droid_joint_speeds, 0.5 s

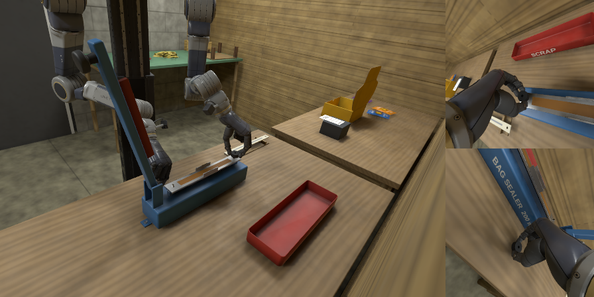R joints -10 -13 -25 96 -30 -50 11, 374 -55 817, 15 -28 -95, 89 46 0, 11, tips 15 27 124, 15 62 125, 7 45 63, -11 43 56, -22 42 51. L joints -23 2 5 104 -35 -91 64, 426 202 909, 0 0 -100, -63 -78 0, 18, tips 16 -30 124, 24 -66 126, 6 -61 124, -10 -43 56, -22 -42 51. Torso joints 694. Base. Camera 999 -230 1325, -72 48 -50, 50 86 10

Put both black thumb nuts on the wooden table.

[0.00, 0.00, 0.00, 0.00, 0.00, 0.00, 0.00, 1.00, 0.000, 0.000, 0.000, 0.000, 0.000, 0.000, 0.000, 0.000, 0.000, 0.000, 0.000, 0.000, 0.000, 0.000, 0.000, 0.00, -0.05, -0.01, 0.16, 0.04, -0.02, -0.16, 0.97, 0.000, 0.000, 0.000, 0.000, 0.000, 0.000, 0.000, 0.000, 0.000, 0.000, 0.000, 0.000, 0.000, 0.000, 0.000, 0.000, 0.000, 0.000, 0.000]
